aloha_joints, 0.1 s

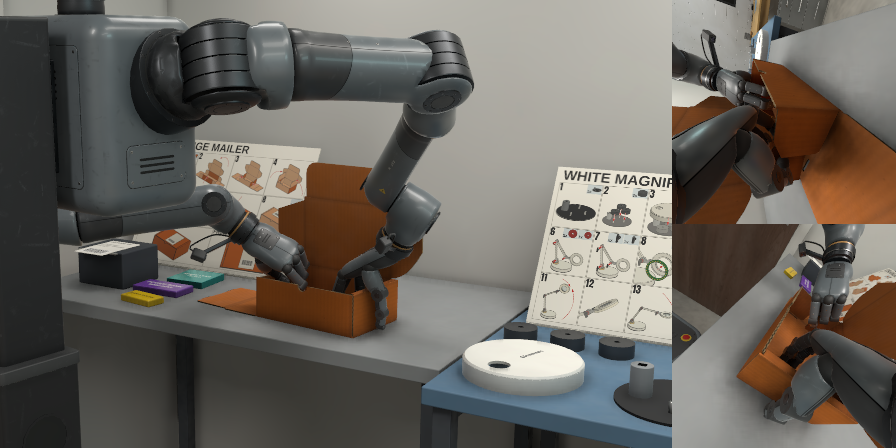R joints 80 51 -107 90 133 -30 -68, 531 -104 20, 2 -3 -100, -1 100 -3, 63, tips 17 7 124, 27 85 124, 6 87 124, -13 40 67. L joints 11 30 -35 107 41 -46 -65, 560 70 37, 62 -1 -78, 1 100 -1, 0, tips 16 -35 109, 25 -55 110, 6 -45 64, -14 -43 56. Torso joints 750. Base. Camera -765 -1060 494, 77 60 -19, 62 -79 1
[0.188, 0.521, -0.612, 1.866, 0.712, -0.801, -1.138, 0.00, 0.016, -0.035, 0.109, 0.025, -0.055, 0.110, 0.006, -0.045, 0.064, -0.014, -0.043, 0.056, 1.404, 0.883, -1.870, 1.579, 2.325, -0.517, -1.191, 0.66, 0.017, 0.007, 0.124, 0.027, 0.085, 0.124, 0.006, 0.087, 0.124, -0.013, 0.040, 0.067, 0.750, 0.000, 0.000, 0.000]

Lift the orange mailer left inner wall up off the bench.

[0.227, 0.455, -0.628, 1.817, 0.673, -0.818, -1.125, 0.00, 0.015, -0.035, 0.107, 0.025, -0.056, 0.108, 0.006, -0.045, 0.064, -0.013, -0.043, 0.056, 1.405, 0.845, -1.902, 1.550, 2.302, -0.500, -1.166, 0.69, 0.017, 0.007, 0.124, 0.027, 0.090, 0.125, 0.006, 0.089, 0.124, -0.013, 0.040, 0.067, 0.749, 0.000, 0.000, 0.000]
